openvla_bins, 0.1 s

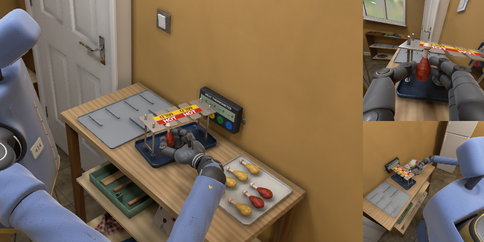R -43 63 1597, -55 -39 74, 83 -36 43, 27, tips 0 -26 176, 15 21 177, -15 27 179. Base. Camera 1103, 6 -81 -58

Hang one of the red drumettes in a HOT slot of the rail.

126 126 131 128 128 128 21 128 128 128 128 128 128 128 128 128 128 128 128
